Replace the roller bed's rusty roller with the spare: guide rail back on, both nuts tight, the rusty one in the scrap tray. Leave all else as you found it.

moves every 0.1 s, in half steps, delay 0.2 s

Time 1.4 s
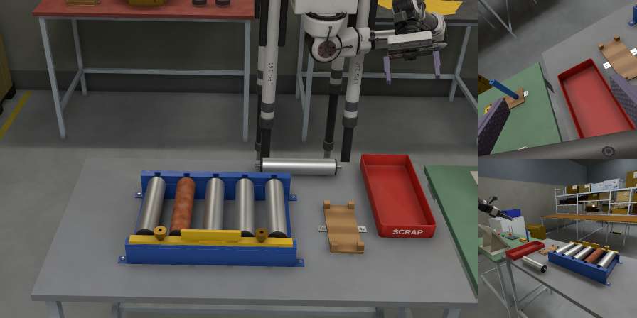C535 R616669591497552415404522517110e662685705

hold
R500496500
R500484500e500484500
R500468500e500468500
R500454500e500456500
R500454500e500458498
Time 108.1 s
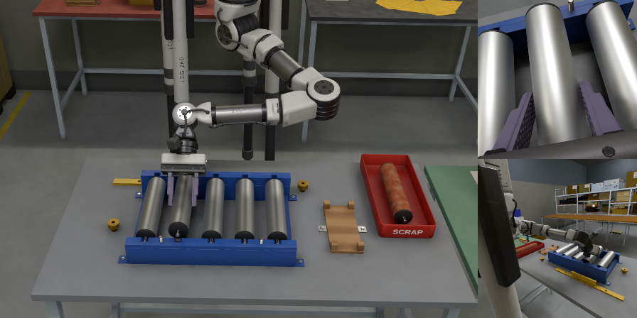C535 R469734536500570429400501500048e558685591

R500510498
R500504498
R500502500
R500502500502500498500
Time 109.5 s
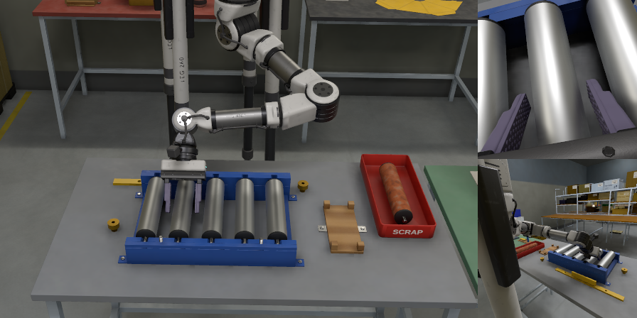C535 R469737536500573432400501500063e557686591

R500490500
R500480500
R500462500
R500448502500502498500
R498442510503510496500e509456496
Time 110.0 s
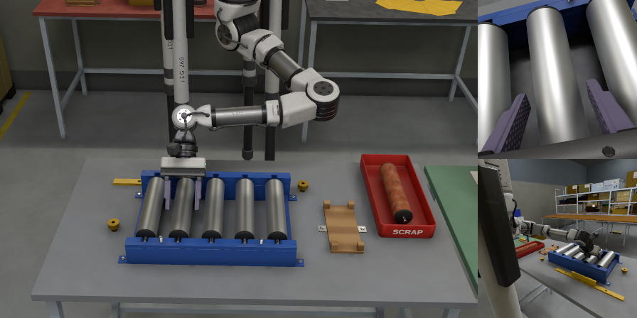C535 R469734536500573432400501500063e557685591

R498446522507520493496e516452503
R498462534513532486500e521450508
R496480546517544483494
R496496554520550479500
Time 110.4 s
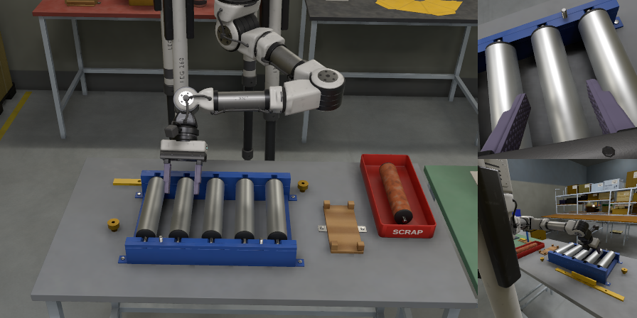C535 R469722539496576435401504511063e559677590

R497502560522554480497
R497504562522556478500
R499504563522556478500
R499504563524556478500
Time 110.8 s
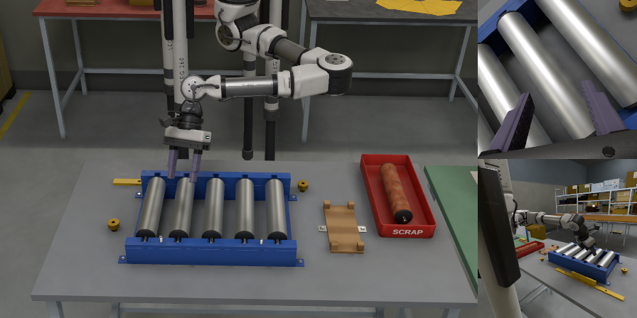C535 R468722550487586450413514548054e564667593

R499504561524556478495
R501502561522558478500
R501502563522558478500
R503502562522556478500
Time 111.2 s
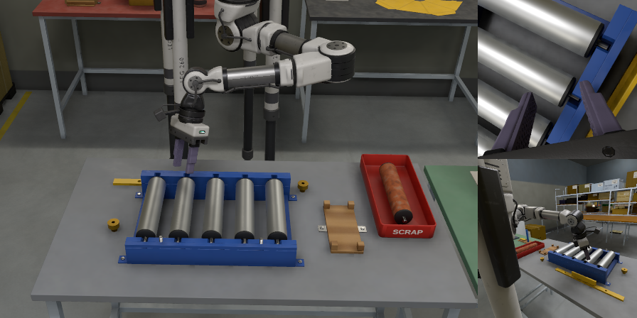C535 R467722564485595471443515581049e565659595

R504502560522554478496
R505500554520548481500
R502500543517540485500
R503500529512528488500
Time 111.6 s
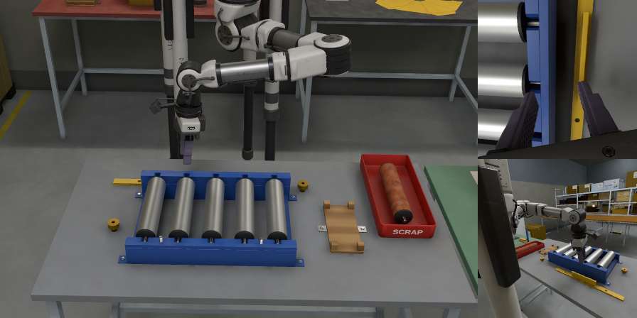C535 R468722578494600493486506599045e560653591

R501502518508518491500
R503500509503508496500
R500500502
R500500500500500500500
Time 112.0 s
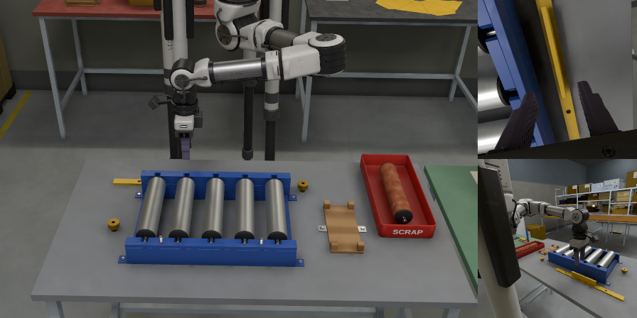C535 R468723582500600500501500600045e557652589

hold
R500502500500500500497
R496506499
R494516501500500500489
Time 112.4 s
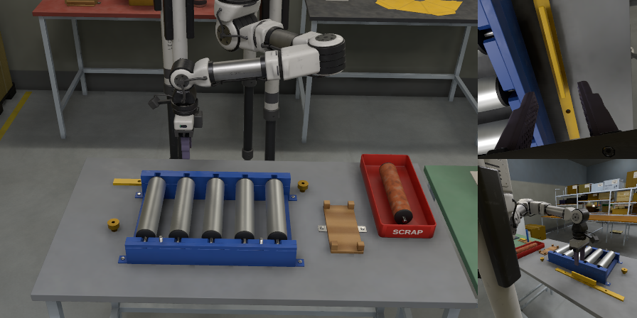C535 R468723583500600500501500600045e557652589

R488530500
R482542501500500500493
R480548500
R484550501500500500497e482536485
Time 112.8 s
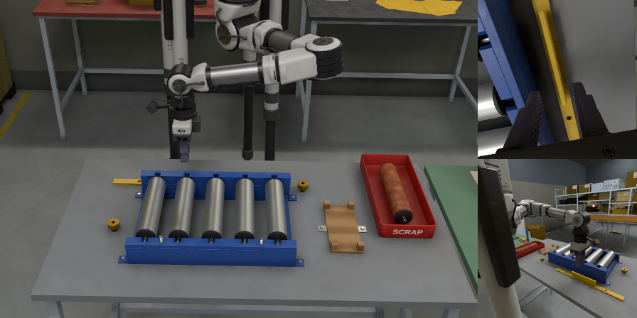C535 R466727583500600500501500600027e556653587

R490546500
R494542499500500500497
R496538499
R500536502
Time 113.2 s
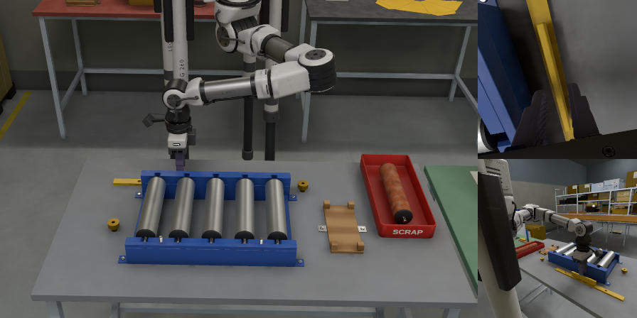C535 R463737583500600500501500600021e552660584

R500526500
R500516498
R500508500
hold
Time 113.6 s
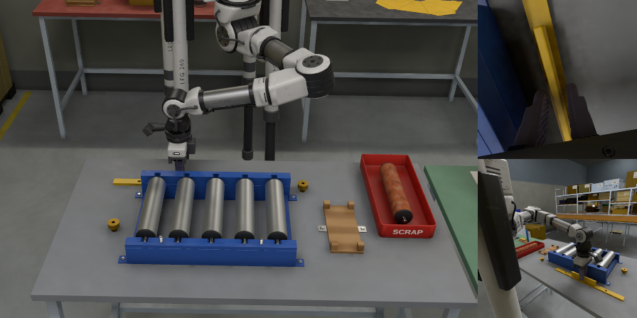C535 R463744583500600500501500600021e550664583

hold
R500500500500500500480
hold
hold
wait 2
